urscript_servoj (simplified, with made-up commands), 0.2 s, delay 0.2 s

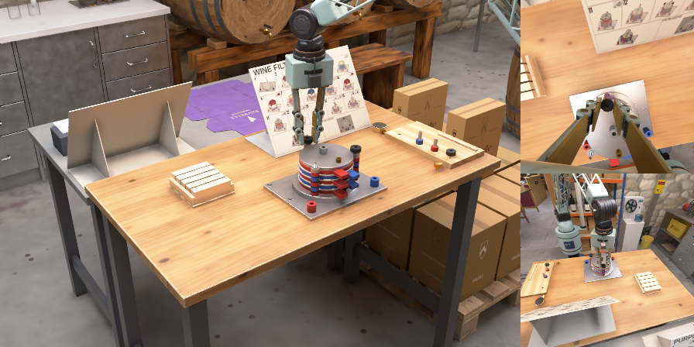R joints -22 38 84 0 58 -137, 829 320 126, 0 0 -100, -37 -93 0, 30. Torso joints 40. Camera -432 1356 899, 72 -49 -48, -57 -82 -2
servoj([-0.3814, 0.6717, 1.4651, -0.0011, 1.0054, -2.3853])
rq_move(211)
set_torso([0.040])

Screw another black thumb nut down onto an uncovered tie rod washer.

servoj([-0.3802, 0.6704, 1.4676, -0.0004, 1.0040, -1.7404])
rq_move(226)
